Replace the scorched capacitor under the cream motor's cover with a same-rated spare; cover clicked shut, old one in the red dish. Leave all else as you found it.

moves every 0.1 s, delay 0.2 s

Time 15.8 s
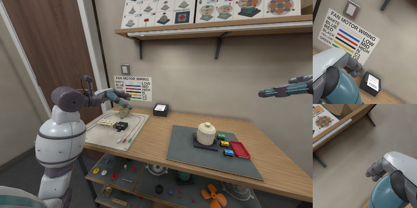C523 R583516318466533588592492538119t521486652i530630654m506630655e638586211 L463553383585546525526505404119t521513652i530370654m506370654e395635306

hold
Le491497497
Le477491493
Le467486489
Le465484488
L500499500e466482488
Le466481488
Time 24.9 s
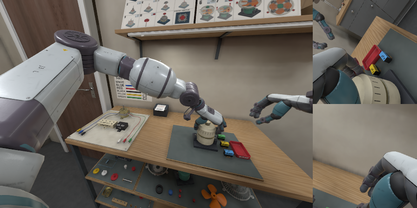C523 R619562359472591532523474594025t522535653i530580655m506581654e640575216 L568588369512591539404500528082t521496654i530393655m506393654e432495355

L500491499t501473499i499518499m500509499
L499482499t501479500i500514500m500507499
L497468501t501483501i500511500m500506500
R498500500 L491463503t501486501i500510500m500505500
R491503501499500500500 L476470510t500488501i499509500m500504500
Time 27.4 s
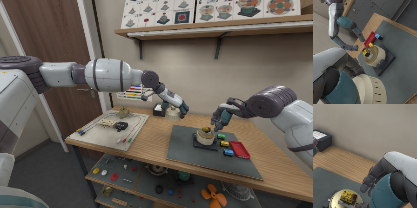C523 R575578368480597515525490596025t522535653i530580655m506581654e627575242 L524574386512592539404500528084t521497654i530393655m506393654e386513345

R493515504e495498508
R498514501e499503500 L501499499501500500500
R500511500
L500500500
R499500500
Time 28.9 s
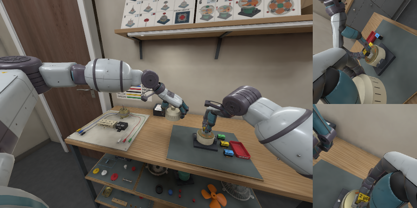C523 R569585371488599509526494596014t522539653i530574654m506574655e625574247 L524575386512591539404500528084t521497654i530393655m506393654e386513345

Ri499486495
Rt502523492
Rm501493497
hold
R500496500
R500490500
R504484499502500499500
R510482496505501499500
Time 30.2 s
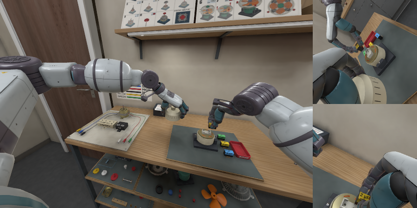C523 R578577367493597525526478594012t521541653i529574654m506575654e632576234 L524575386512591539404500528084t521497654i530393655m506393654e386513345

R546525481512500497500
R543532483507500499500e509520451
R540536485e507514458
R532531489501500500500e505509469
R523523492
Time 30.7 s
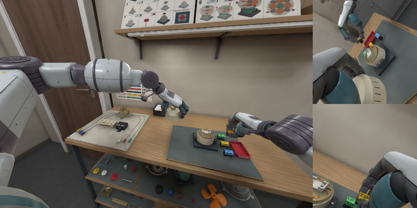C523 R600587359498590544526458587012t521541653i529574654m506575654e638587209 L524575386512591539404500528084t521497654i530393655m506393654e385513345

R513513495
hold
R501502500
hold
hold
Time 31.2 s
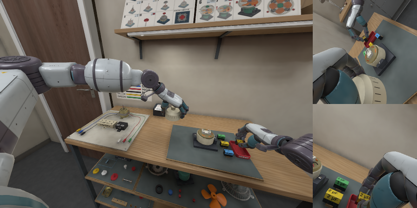C523 R609596356498589545525457587012t521541653i529574654m506575654e639589203 L524574386512591539404500528084t521497654i530393655m506393654e385513345

R499506499
R498512498500499500500
R498516498
R499513498500498500500t503517495i500489497m500495498
R499508499t501506498i500496499m500498499
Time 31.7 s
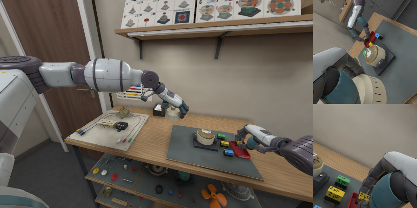C523 R608599356497589545525457587012t521541653i529574654m506575654e638591201 L524574386512591539404500528084t521497654i530393655m506393654e386513345

R500503499t500499500i500501500m500501500
hold
R500501500i500501500m500501500
Rt500499500i500501500m500501500
Rt500497500i500503500m500503500
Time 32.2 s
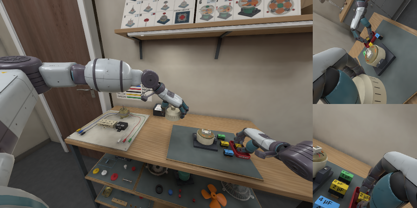C523 R608602355497589545524457587016t521539653i530576655m506576654e638592201 L524574386512591539404500528084t521497654i530393655m506393654e386513345

Rt500496500i500504500m500504500
Rm500503500
Rm500502500
hold
hold
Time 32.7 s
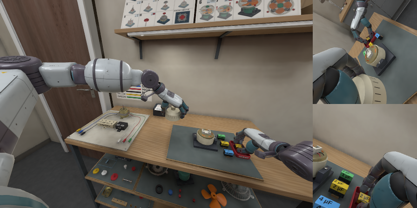C523 R608602355497590544524457587024t521536653i530580655m506580654e638592201 L524574386512591539404500528084t521497654i530393655m506393654e386513345

R500492498
R498484497
R492480500495500501500
R485484505490500503500i500501500e503478525
R479490512485500504500
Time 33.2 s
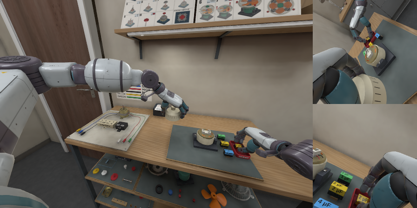C523 R607598355497590544524458587024t521535653i530580655m506580654e638589202 L524574386512591539404500528084t521497654i530393655m506393654e385513345

R476498516482499504500
R476501517482499504500
R478502515484499504500
R484505510488500503500
R490510506492500501500
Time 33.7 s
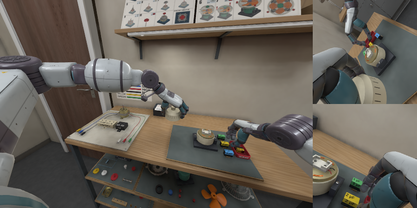C523 R596596360490598519525484595025t521535653i530581655m506580654e636580222 L524575386512591539404500528084t521497654i530393655m506393654e386513345

R496515503496500500500
R498515501
R500510500
hold
hold
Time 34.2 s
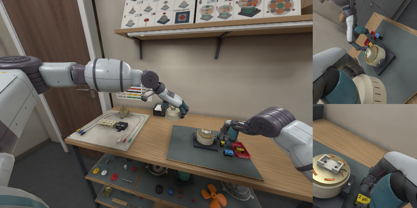C523 R592602362488599509525494597025t521535653i530581655m506580654e634580227 L524575386512591539404500528084t521497654i530393655m506393654e386513345

Rt500502500i500498500m500499500
Rt500505500i500495500m500496500
Ri500495500
Rt500504500i500495500m500496500
Rt500504500i500495500m500496500
Rt500499500i500499500m500495500
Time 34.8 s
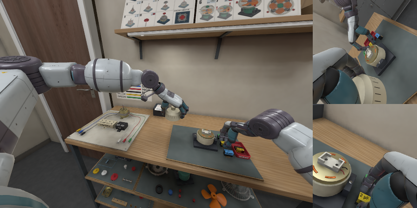C523 R592602362488599510525494597017t521539653i530577655m506577654e634581227 L524575386512591539404500528084t521497654i530393655m506393654e386513345

Rt500501500i500498500m499500500
Rt501510497i500494498m500499499
Rt502520494i500488496m500497498
Rt502525491i500485494m501494497
Rt502523492m500493497
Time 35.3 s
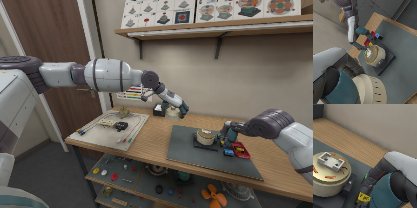C523 R592602362488599510525494597014t521540653i530574655m506575654e634581227 L524575386512591539404500528084t521497654i530393655m506393654e386513345

Ri499485494m500492497
hold
Ri499485495
hold
hold
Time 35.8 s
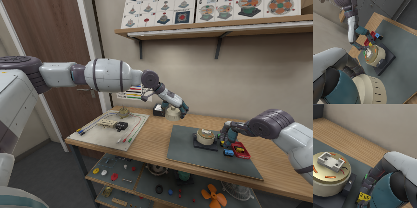C523 R592602362488599510525494597012t521541653i530574654m505575654e634581227 L524575386512591539404500528084t521497654i530393655m506393654e386513345

R500490500e502492501
R499479500501500501500e503488502
R494464502505500501500e503487502
R487457503508501502500e502491502
R477453507510501502500e499491508
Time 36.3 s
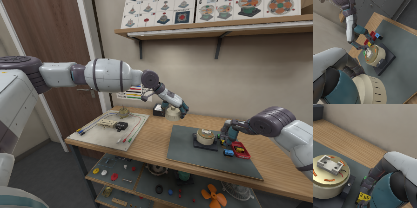C523 R592595362487598512525492596012t521541653i530574655m505575654e635577228 L524575386512591539404500528084t521497654i530393655m506393654e386513345

R467460510510501503500
R457476515
R454493517503500501500
R462505515
R476508509
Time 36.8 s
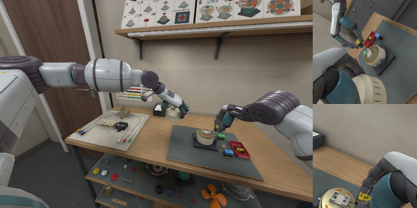C523 R577579368484596524527481594012t521541653i530574655m505575654e631575237 L524575386512591539404500528084t521497654i530393655m506393654e386513345

R491505503
R497502500
hold
R500500500
Re502496499
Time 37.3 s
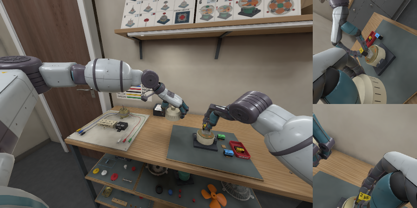C523 R568581371484596525527480594012t521541653i530574655m505575654e628577240 L524575386512591539404500528084t521497654i530393655m506393654e385513345

hold
hold
hold
R499503499502501500500
R499506498503502500500
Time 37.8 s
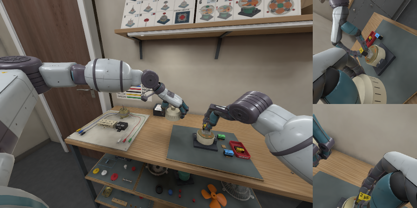C523 R569581371484596525527480594012t521541653i530574655m505575654e628576240 L524575386512591539404500528084t521497654i530393655m506393654e386513345

R499507498
R500505499
R501503499
R502502499500500499500
R503502499499500498500
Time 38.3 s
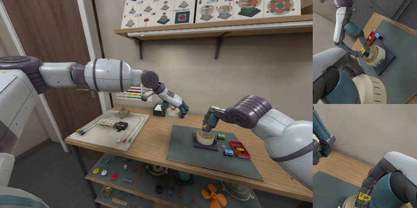C523 R568583370485595528528477593012t521541653i530574655m505575654e628579239 L524575386512591539404500528084t521497654i530393655m506393654e385513345

R502502499499501497500
R500502500499501495500
R498502500498501494500
R498501499
R498501498
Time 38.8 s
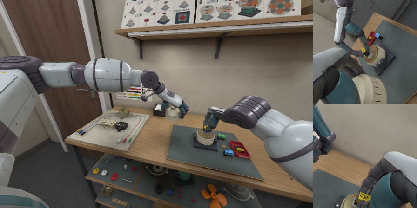C523 R569583370490596527528476593012t521541653i530574655m505575654e628577240 L524575386512591539404500528084t521497654i530393655m506393654e386513345

R499501497499500500500
R499501498497500501500
R500501501494500501500
R500502502492500502500
R500503503491500502500
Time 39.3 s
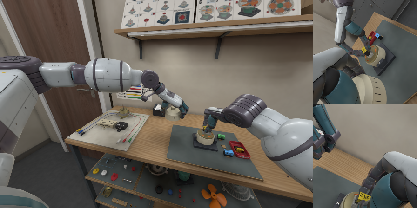C523 R568583369492597524528479594012t521542653i530574655m505575654e628576241 L524575386512591539404500528084t521497654i530393655m506393654e386513345

R501503503492500502500
R500503503
R500504501
R500504501
hold
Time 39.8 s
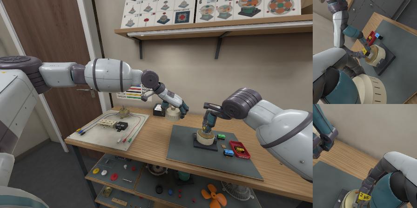C523 R568585370489599513528490595012t521542653i530574655m505575654e626573245 L524575386512591539404500528084t521497654i530393655m506393654e386513345

hold
hold
R500502500
R499501501t503517495i500488496m501494498
R499501501t501506499i500496499m500498499
Rt500499500i500501500m500501500
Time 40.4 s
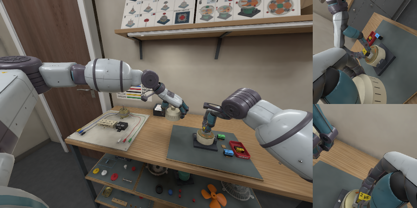C523 R568585370489599513528490595013t521541653i530574655m506575654e626573246 L524575386512591539404500528084t521497654i530393655m506393654e385513345

hold
Rt500499500i500501500m500501500
Ri500501500m500501500
Rt500498500i500503500m500503500
Rt500495500i500507500m500505500
Rt501494500i500506500
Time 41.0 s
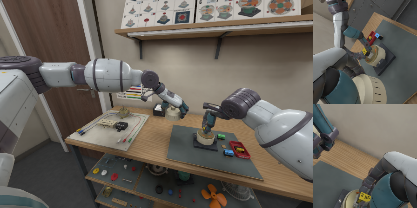C523 R568585370489599513528490595018t521539653i530576655m505577654e626573246 L524575386512591539404500528084t521497654i530393655m506393654e386513345

Rt501497500i500503500
hold
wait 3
R500492500e502491501
R503483499t500499500i500501500m500501500 L502500500
R514477495501499501500t500495500i500505500m500505500 L509499497
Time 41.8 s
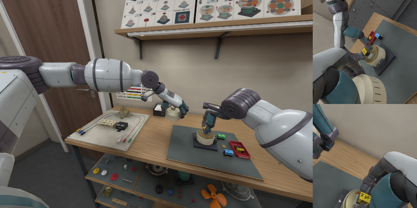C523 R568584370489599513528490595027t521534653i530581655m505582654e626573246 L524575386512591539404500528084t521497654i530393655m506393654e385513345

R528478490503498503500t500492500i500508500m500508500 L518499492
R542480485505498504500t500489500i500511500m500510500 L533500486
R549483482506498505500t500489500i500511500m500511500 L545500481
R551485482507498505500t500488500i500511500m500511500e520504459 L553500479e548474513
R551486483507498505500t500489500i500511500m500511500e518503459 L555500478499500500500e552475512
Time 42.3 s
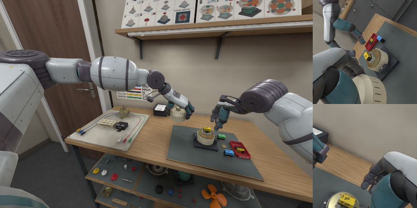C523 R582574366485597518526486596048t521524653i530593655m505592654e633571235 L536574381512591539404500528084t521497654i530393655m506393654e396506348

R550485483507498505500e516503461 L555500478
R549485483506498505500e513504463 L554501478
R547486483506499505500e511504467 L549510480
R542487485505499504500e508503472 L541521483
R532492489504499503500e506503479 L524531491
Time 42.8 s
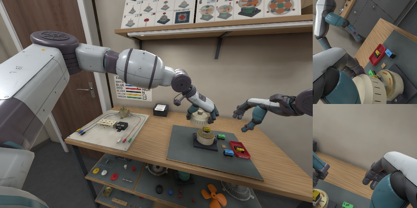C523 R607566358476593529524477594069t521513653i530603655m505603654e640572217 L562576371511592538404500528084t521497654i530393655m506393654e423494352

R520494494503499502500 L509532498
R509498497 L499526501
L498517501
L499511500
L500510500
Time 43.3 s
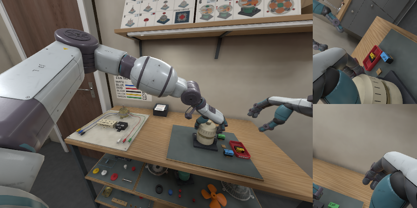C523 R616563354473591532524474594070t521513653i530603655m505603654e642573210 L568589368511592538404500528084t521497654i530393655m506393654e433494354

L500506500
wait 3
L500503501t500488501i501507500m500504500
L500504501t500477500i500514499m500507499
L500507501t501468499i500519499m500510499
L500510501
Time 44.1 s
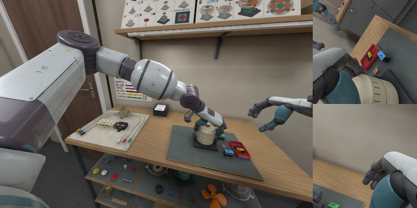C523 R616563354473591532524474593070t521513653i530603655m505603654e642573210 L568591369512591539404501528083t521497654i530394655m506394654e434495355

L500512501t502466498i500520499m500511499
L500515501t503466498
Lt503468498i500521498
L500514502499501501500
hold
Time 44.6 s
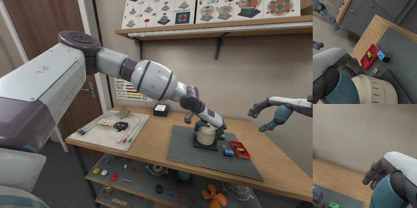C523 R616563354473591532524474593070t521513653i530603655m505603654e642573211 L569592369512591539404501528082t518497653i530395654m505395654e434496356

hold
hold
L500506502
L500501502t503475500i500514499m501508499
L500500502t501492501i500505500m500503500
Lt499500500i499500500m499500500
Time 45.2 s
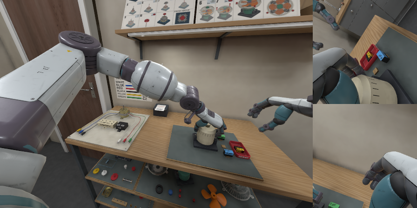C523 R616563354473591532524474593070t521513653i530603655m505603654e642573211 L569592368512591539404501528082t519498653i530396654m505395654e434495355

Lt499501500i499500500m499499500
Li500499500m500499500
Lt499500500m500499500
Lt499502500i500497500m500497500
Lt500505500i500493500m501492500
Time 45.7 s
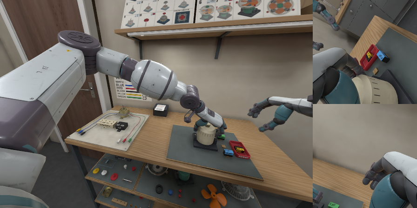C523 R616563354473591532524474593070t521513653i530603655m505603654e642573210 L568591368512592538404500529087t519501653i530393654m505394654e434495355

R500500500 Lt501504500i499489500m501490500
Lt502501500i500492500m501493500
L500499500t502500500m500496500
L500492500t502504500i500496500m500495500
L500482500t501508499i500493500m500492500
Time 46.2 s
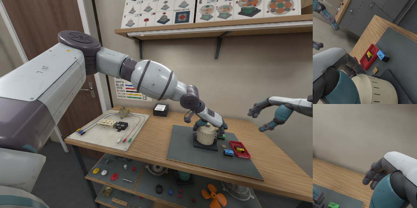C523 R616563354473591532524474593070t521513653i530603655m505603654e642573210 L568591368512592538404500529100t520504653i530383654m505384654e434495355

L499467500t501509499i500492500m500489500
L497456500m500490500
L488450503i500494499
L478452506
L471457509
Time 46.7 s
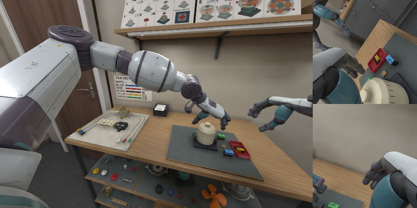C523 R616563354473591532524474593070t521513653i530603655m505603654e642573210 L567575369512591539404500529119t521514652i530373654m505371654e428491352

L470464509
L476473508
L484483505
L492492503
hold
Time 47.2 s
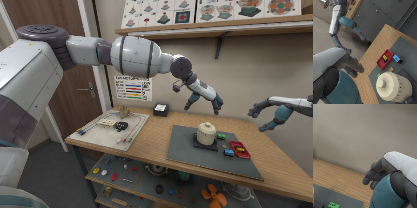C523 R616563354473591532524474593070t521513653i530603655m505603654e642573210 L555559372512592538404501529119t521514652i530370653m505370654e413492349

hold
hold
hold
hold
hold
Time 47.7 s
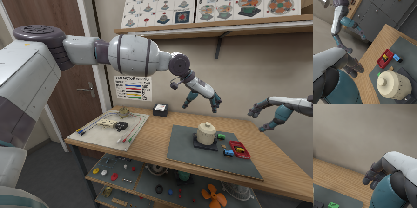C523 R616563354473591532524474593070t521513653i530603655m505603654e642573210 L554558373512592538404500529119t521514652i530370653m505370654e412492349

hold
hold
hold
hold
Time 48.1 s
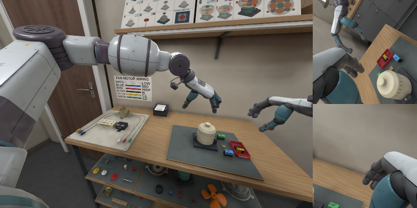C523 R616563354473591532524474593070t521513653i530603655m505603654e642573210 L554558373512592538404500529119t521514652i530370653m505370654e412492349

hold
hold
hold
hold
hold
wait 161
done
